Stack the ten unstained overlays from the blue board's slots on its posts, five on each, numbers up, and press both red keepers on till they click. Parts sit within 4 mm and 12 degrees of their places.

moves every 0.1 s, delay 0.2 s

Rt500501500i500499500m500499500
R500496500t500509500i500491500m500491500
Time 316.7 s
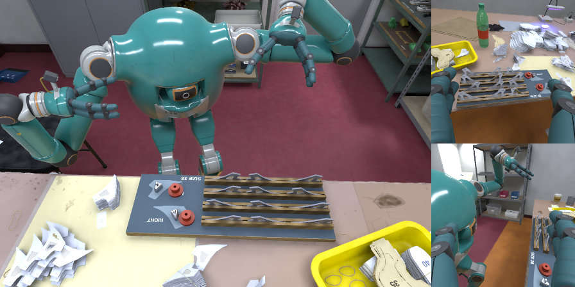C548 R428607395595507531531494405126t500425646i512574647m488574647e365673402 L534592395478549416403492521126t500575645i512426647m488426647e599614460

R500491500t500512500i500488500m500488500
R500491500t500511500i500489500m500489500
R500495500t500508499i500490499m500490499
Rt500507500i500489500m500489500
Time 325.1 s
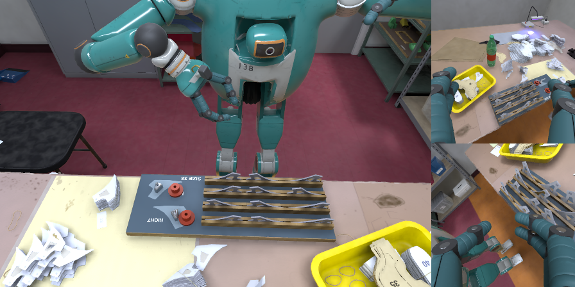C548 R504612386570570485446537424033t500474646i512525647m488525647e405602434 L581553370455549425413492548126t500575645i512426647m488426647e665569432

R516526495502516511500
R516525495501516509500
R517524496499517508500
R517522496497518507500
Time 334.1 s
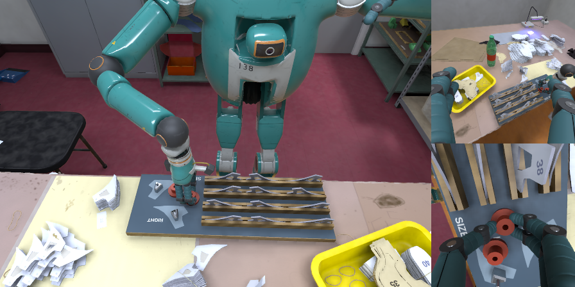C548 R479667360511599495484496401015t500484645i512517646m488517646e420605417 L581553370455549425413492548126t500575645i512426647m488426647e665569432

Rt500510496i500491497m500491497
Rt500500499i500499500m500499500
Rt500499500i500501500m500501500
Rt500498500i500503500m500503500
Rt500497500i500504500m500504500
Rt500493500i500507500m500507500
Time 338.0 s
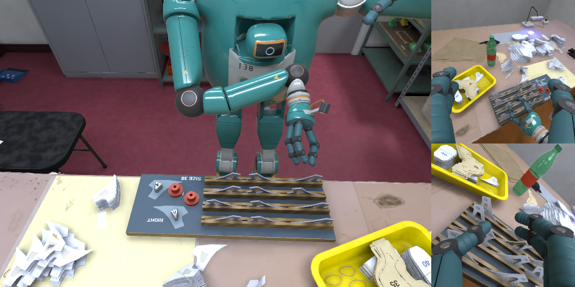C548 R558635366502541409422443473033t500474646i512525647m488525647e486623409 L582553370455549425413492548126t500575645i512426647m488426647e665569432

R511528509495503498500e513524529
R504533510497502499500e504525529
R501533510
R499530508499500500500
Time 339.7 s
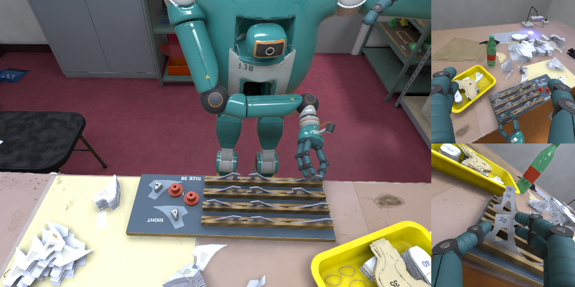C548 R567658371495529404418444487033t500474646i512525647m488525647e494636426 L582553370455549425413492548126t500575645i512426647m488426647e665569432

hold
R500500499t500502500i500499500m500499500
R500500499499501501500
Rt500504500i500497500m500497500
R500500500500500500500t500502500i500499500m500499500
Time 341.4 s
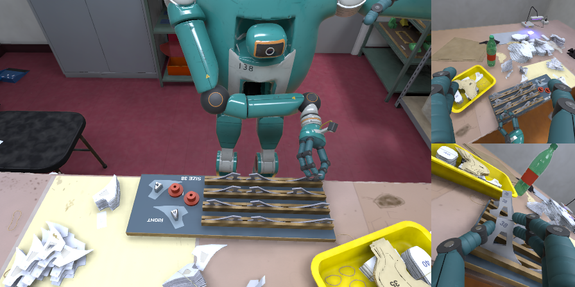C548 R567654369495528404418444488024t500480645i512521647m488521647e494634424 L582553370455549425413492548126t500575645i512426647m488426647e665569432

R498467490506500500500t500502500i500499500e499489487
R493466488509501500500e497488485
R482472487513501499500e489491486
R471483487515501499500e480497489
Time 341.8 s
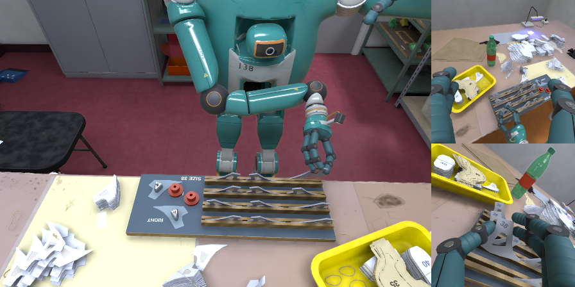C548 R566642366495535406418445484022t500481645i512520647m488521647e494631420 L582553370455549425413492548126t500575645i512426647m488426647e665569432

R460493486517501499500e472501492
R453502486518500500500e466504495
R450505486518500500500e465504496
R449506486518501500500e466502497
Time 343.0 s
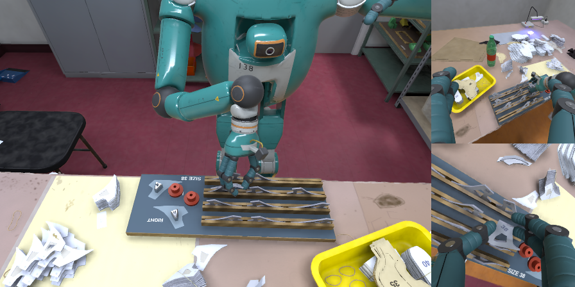C548 R508643349496591459416474452021t500482645i512520647m488520647e460628412 L582553370455549425413492548126t500575645i512426647m488426647e665569432

R450505485518501500500e464465484
R450506485518501499500e467461485
R454509487517501499500e475464488
R461511488515501499500e485469490
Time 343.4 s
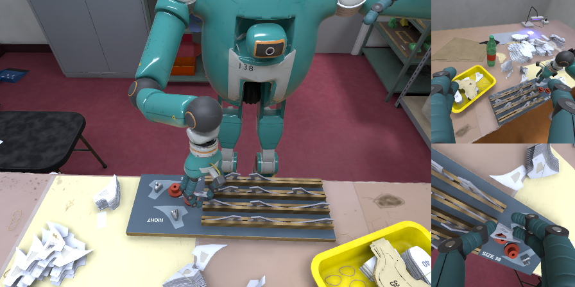C548 R483647343497599490416492446021t500482645i512520647m488520647e443613406 L581553370455549426413492548126t500575645i512426647m488426647e665569432

R472518492511500500500e497483493
R483523495508500500500e505496496
R493525498505500500500
R499524499503500500500
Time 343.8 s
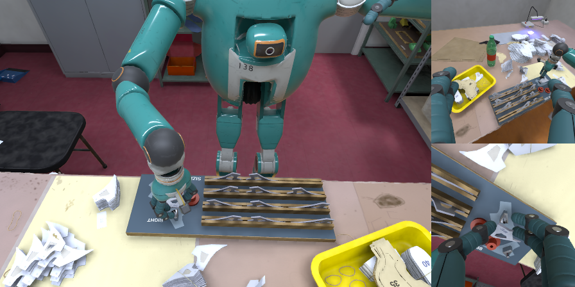C548 R470654340497600508416502446021t500482645i512520647m488520647e441604403 L581553370455549425413492548126t500575645i512426647m488426647e665569432

R500517499502500500500
R500511500
R500505500
hold
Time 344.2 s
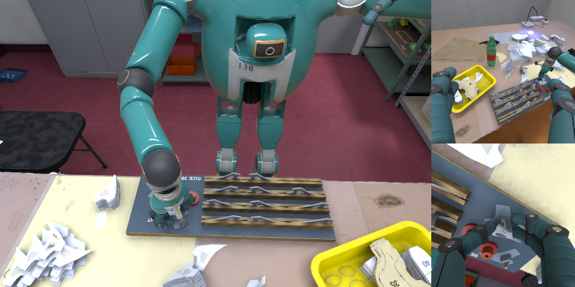C548 R470661340498599512416505446021t500482645i512520647m488520647e443606402 L581553370455549425413492548126t500575645i512426647m488426647e665569432

hold
R501499499
R503498497
R504499495
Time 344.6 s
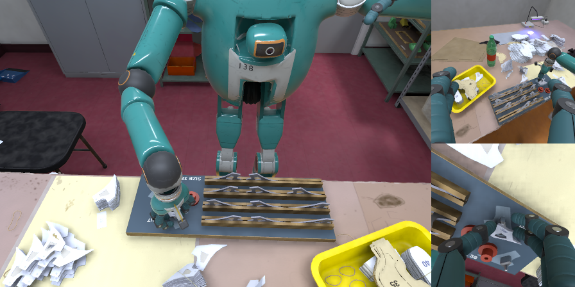C548 R470662340498599512416504446021t500482645i512520647m488520647e443606402 L581553370455549425413492548126t500575645i512426647m488426647e665569432

R504500495
R503502497
R502505498
R500507499
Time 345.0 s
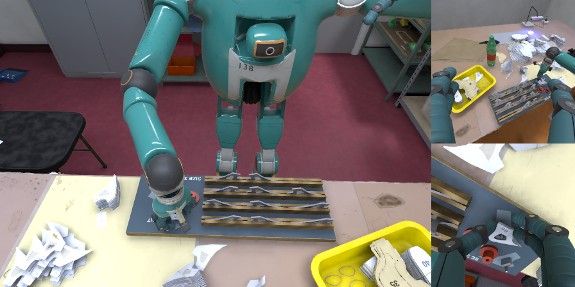C548 R472662338498599512416504447021t500482645i512520647m488520647e446605401 L582553370455549425413492548126t500575645i512426647m488426647e665569432

R500506500
R500504500
hold
R500500500
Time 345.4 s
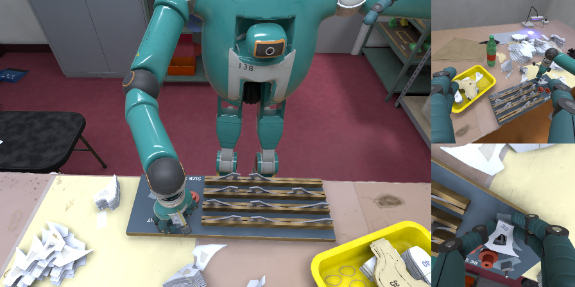C548 R472664338498599512416504446021t500482645i512520647m488520647e447606401 L581553370455549425413492548126t500575645i512426647m488426647e665569432

hold
R500500500500499500500
R500500501501495500500
R501501502501491500500
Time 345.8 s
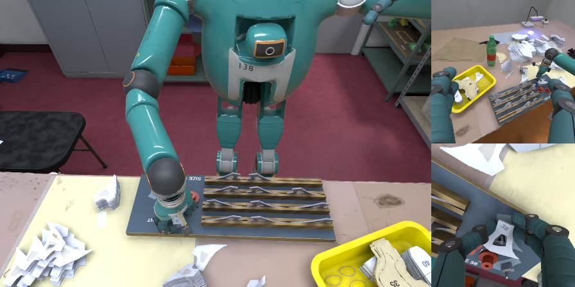C548 R472665337498599512416504446021t500482645i512520647m488520647e447606401 L582553370455549425413492548126t500575645i512426647m488426647e665569432

R501502502500491500500
R500503501500494500500
R500504500500497500500
R500504500
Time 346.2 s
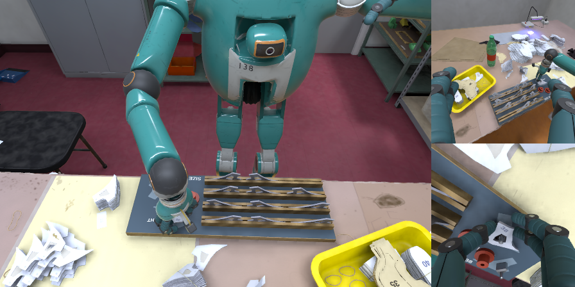C548 R472665338497599512422505437021t500482645i512520647m488520647e447606401 L582553370455549425413492548126t500575645i512426647m488426647e665569432

hold
hold
hold
R500501500
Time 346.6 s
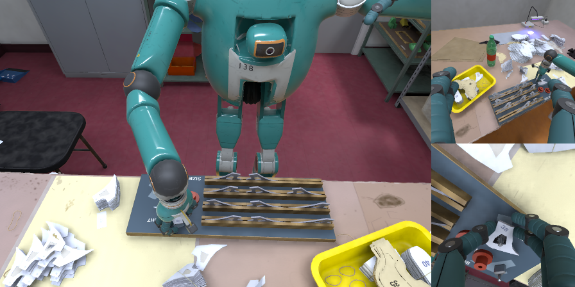C548 R472666338496599512423505436021t500482645i512520647m488520647e447606401 L582553370455549425413492548126t500575645i512426647m488426647e665569432

R501503499
R501504500
R500503500
hold
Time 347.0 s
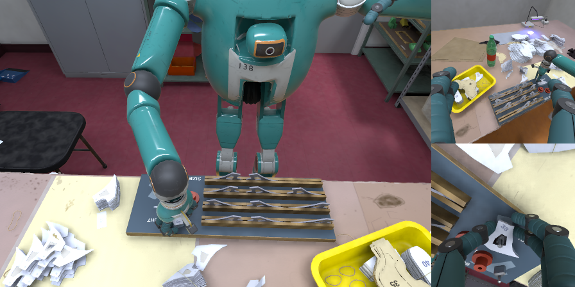C548 R472667338496599512423505436021t500482645i512520647m488520647e447606401 L581553370455549425413492548126t500575645i512426647m488426647e665569432

hold
hold
Rt500499500
Rt500497500i500502500m500502500
Rt500494500i500504500m500504500
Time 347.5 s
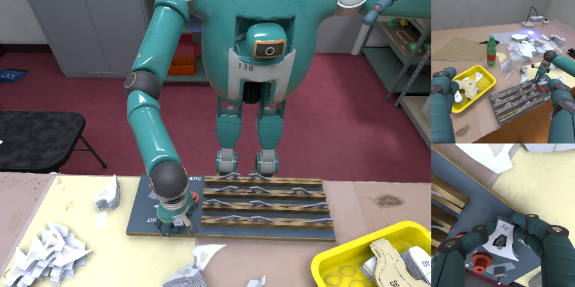C548 R472668338496599512423505436021t500482645i512520647m488520647e447607401 L581553370455549425413492548126t500575645i512426647m488426647e665569432

Rt500493500i500505500m500505500
Rt500495500
Rm500502500
hold
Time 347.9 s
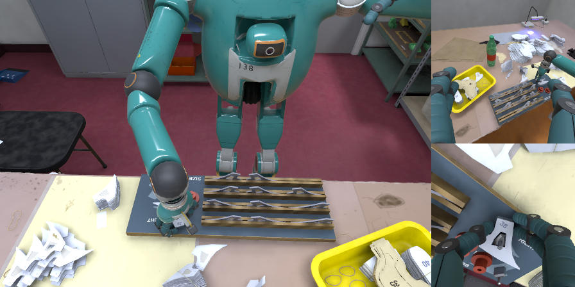C548 R472668338496599512423505436029t500476645i512523647m488523647e447607401 L581553370455549425413492548126t500575645i512426647m488426647e665569432

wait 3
R500497500
R500493500
R500487500
R499484500499499500500
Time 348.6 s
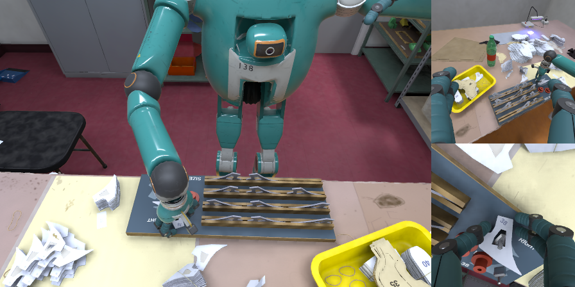C548 R472667338496599512423505436034t500474645i512525647m488525647e447607401 L581553370455549425413492548126t500575645i512426647m488426647e665569432

R495485502498498500500
R491489505498498499500
R484494508496497498500
R480498509495496498500
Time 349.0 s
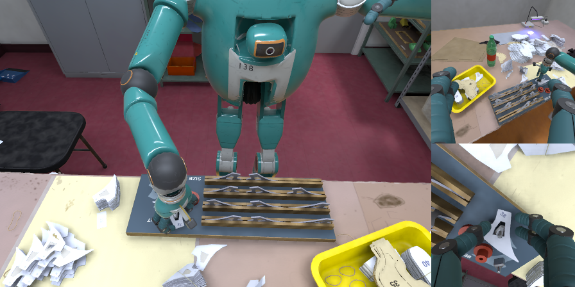C548 R471661338496599510424504435034t500474645i512525647m488525647e445605401 L582553370455549425413492548126t500575645i512426647m488426647e665569432

R479501510496496498500
R483502508496496498500
R489503505497498498500
R494503503499499499500
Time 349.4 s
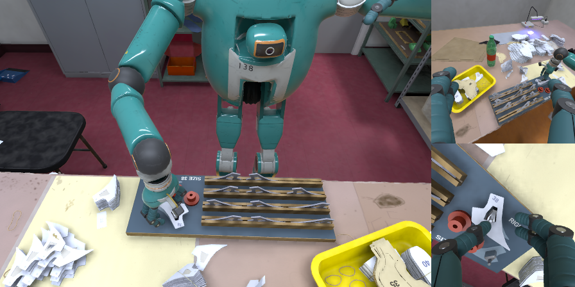C548 R463660342499600503428501431034t500474645i512525647m488525647e432608410 L581553370455549425413492548126t500575645i512426647m488426647e665569432

hold
R499501500
hold
hold
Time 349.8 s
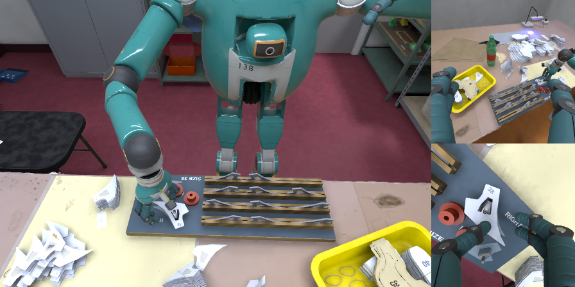C548 R460661343500600501429501429034t500474645i512525647m488525647e430609411 L581553370455549425413492548126t500575645i512426647m488426647e665569432

R500502500
R499505501499501499500
R498507503e494501504
R496505505500500500500
R496503505
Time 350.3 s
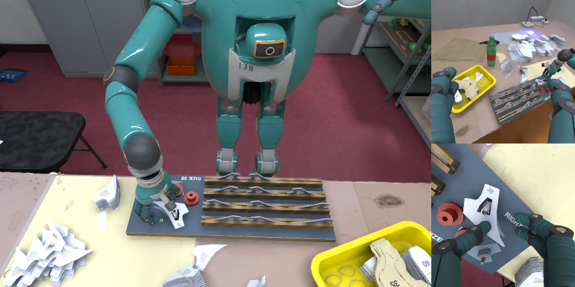C548 R460662344501600501429501430034t500474645i512525647m488525647e430610412 L582553370455549425413492548126t500575645i512426647m488426647e665569432

R496503506
R496503506
R496503505
R498503502
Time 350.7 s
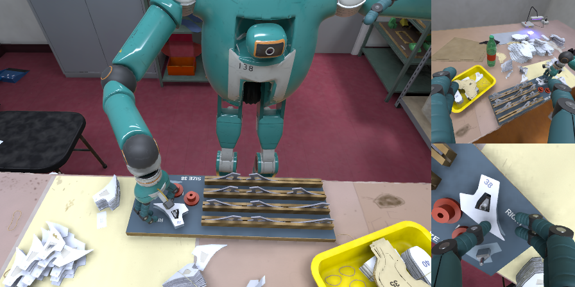C548 R459664346501600501429501430034t500474645i512525647m488525647e427610414 L582553370455549425413492548126t500575645i512426647m488426647e665569432

R499504500
R500505500
hold
R500496501
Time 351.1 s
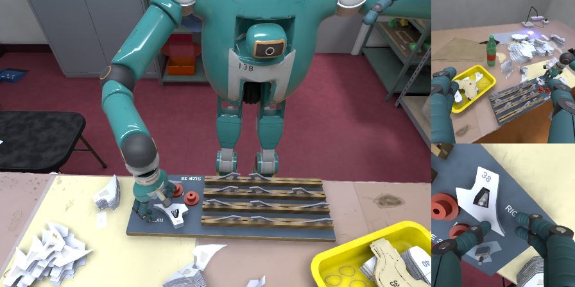C548 R458665347501600501429501430034t500474645i512525647m488525647e426611415 L581553370455549425413492548126t500575645i512426647m488426647e665569432

R500489500
R500487500
R502489501
R507491506
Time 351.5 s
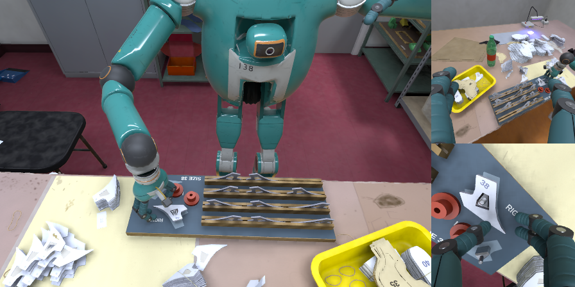C548 R457664347501600501429501430034t500474645i512525647m488525647e426610415 L581553370455549425413492548126t500575645i512426647m488426647e665569432

R511492511
R508496509
hold
hold
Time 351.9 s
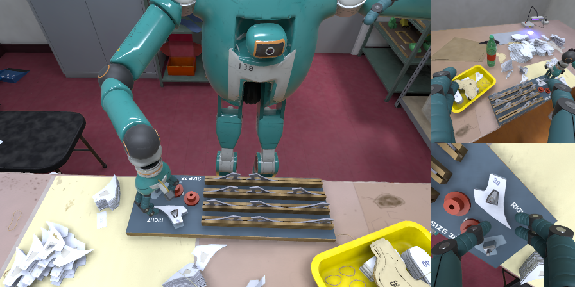C548 R460660350501600500429501430034t500474645i512525647m488525647e425610415 L581553370455549425413492548126t500575645i512426647m488426647e665569432

hold
R501501498
R503501494
R506501488
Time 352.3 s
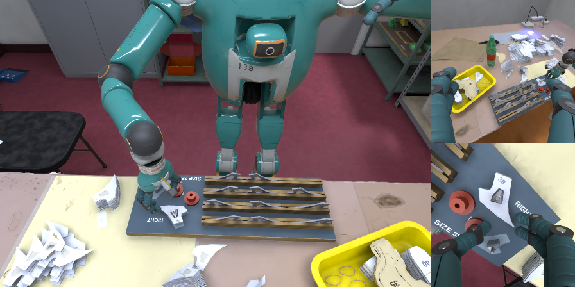C548 R461659350501600501429501430034t500474645i512525647m488525647e425610416 L581553370455549425413492548126t500575645i512426647m488426647e665569432

R508501483
R509500480
R509500479
R508501480
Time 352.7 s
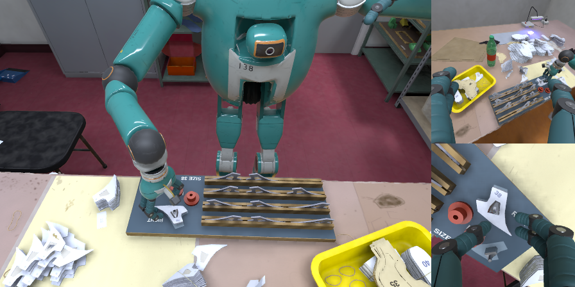C548 R463660345501600501429501430034t500474645i512525647m488525647e429609412 L581553370455549425413492548126t500575645i512426647m488426647e665569432

R507502483
R505502489
R502502494
R501502498
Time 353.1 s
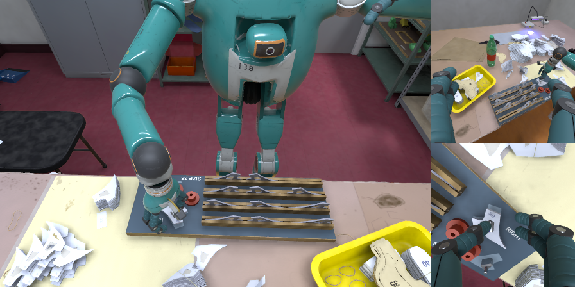C548 R467660337501600501429501430034t500474645i512525647m488525647e437607406 L582553370455549425413492548126t500575645i512426647m488426647e665569432

hold
hold
hold
R499508500
R499515500
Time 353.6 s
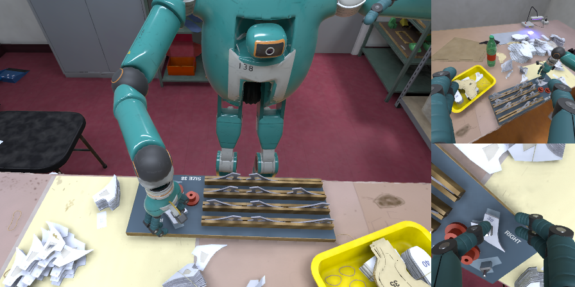C548 R467661336501600501429501430034t500474645i512525647m488525647e438606405 L581553370455549425413492548126t500575645i512426647m488426647e665569432

R500513499
R500505498
R500501497
R500501497
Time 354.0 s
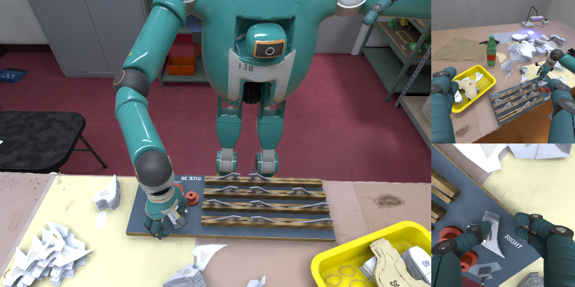C548 R467665336501600501429501430034t500474645i512525647m488525647e439608405 L581553370455549425413492548126t500575645i512426647m488426647e665569432

R500500497
R501500498
R501503498
R500506499
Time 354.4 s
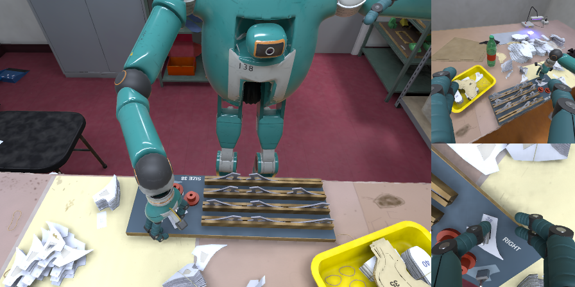C548 R467666334501600501429501430034t500474645i512525647m488525647e440607404 L581553370455549425413492548126t500575645i512426647m488426647e665569432

R499507500
R499505501
R500498500
R500489500
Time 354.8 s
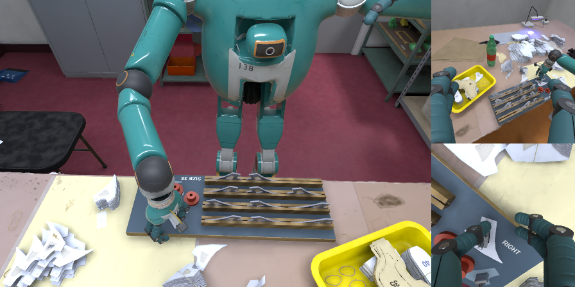C548 R467668334501600501429501430034t500474645i512525647m488525647e441608404 L582553370455549425413492548126t500575645i512426647m488426647e665569432

R500483500
R501481501
R507485507
R511490512
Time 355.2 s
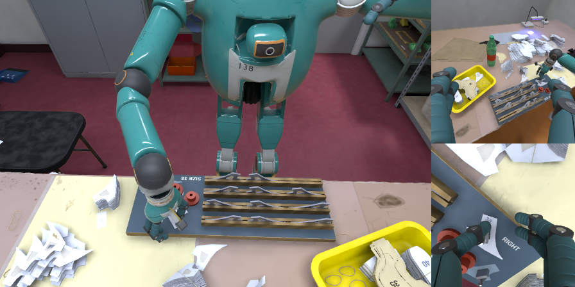C548 R467664334501600501429501430034t500474645i512525647m488525647e440607404 L582553370455549425413492548126t500575645i512426647m488426647e665569432

R508496509
hold
hold
R501496500
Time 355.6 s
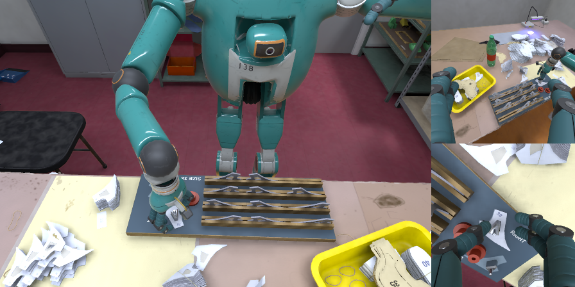C548 R470659337501600500429501430034t500474645i512525647m488525647e438607405 L582553370455549425413492548126t500575645i512426647m488426647e665569432

R503492501498500500500
R509487502495501500500
R518485503491502499500
R531484504487502499500e496506506
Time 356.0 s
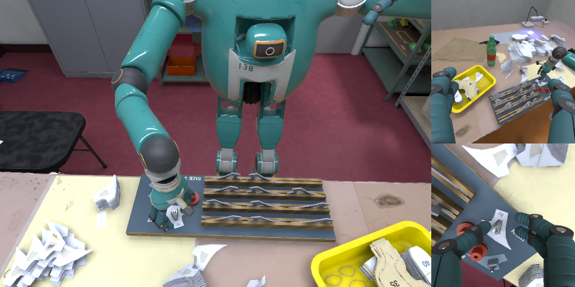C548 R471657338501600498429499430034t500474645i512525647m488525647e438607405 L582553370455549425413492548126t500575645i512426647m488426647e665569432

R542487505484502499500e501510505
R549490506482502499500e508513504
R552492507481502499500
R551491507481502499500
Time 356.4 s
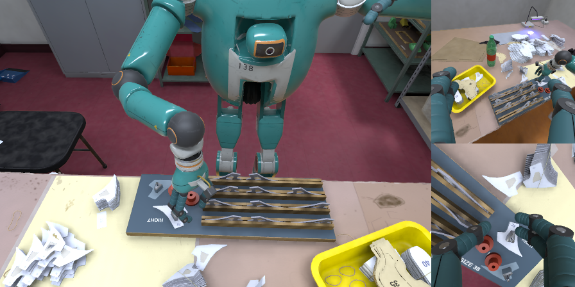C548 R486651339501597478426486434034t500474645i512525647m488525647e437610407 L581553370455549425413492548126t500575645i512426647m488426647e665569432

R551493507482503499500
R551493506481503499500
R552492506481502499500
R552493506481502499500e531508497
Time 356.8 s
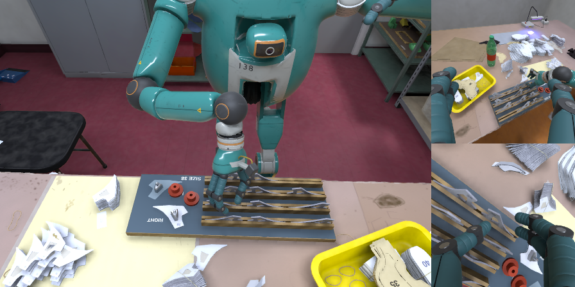C548 R508647341501587451423469443034t500474645i512525647m488525647e445616408 L581553370455549425413492548126t500575645i512426647m488426647e665569432

R552492506481502499500e534506496
R552492506481502499500e538506498
R551493506481503499500e540505500
R551493505481502499500e543502501
